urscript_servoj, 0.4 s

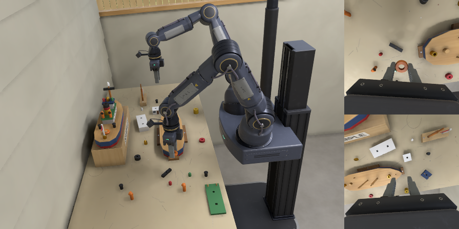R joints 16 21 18 88 -27 74 17, 476 -288 233, 0 1 -100, -13 -99 -1, 32. L joints -6 27 -3 111 -27 46 5, 427 208 105, 1 0 -100, -30 -96 0, 35. Torso joints 507. Base. Camera 422 1258 914, 0 -86 -51, -100 5 -8
servoj([0.2731, 0.3752, 0.3215, 1.5331, -0.4778, 1.2973, 0.3051]) # right
rq_move(181) # right
servoj([-0.0969, 0.4774, -0.0583, 1.9293, -0.4629, 0.7997, 0.0800]) # left
rq_move(175) # left
set_torso([0.507])
set_base([0.000, 0.000, 0.0000])

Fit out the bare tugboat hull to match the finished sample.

servoj([0.4536, 0.4682, 0.2882, 1.4684, -0.5075, 1.1924, 0.1786]) # right
servoj([-0.2835, 0.5955, 0.0140, 1.8788, -0.4692, 0.8235, 0.1967]) # left
rq_move(204) # left
set_base([0.000, 0.000, -0.0001])
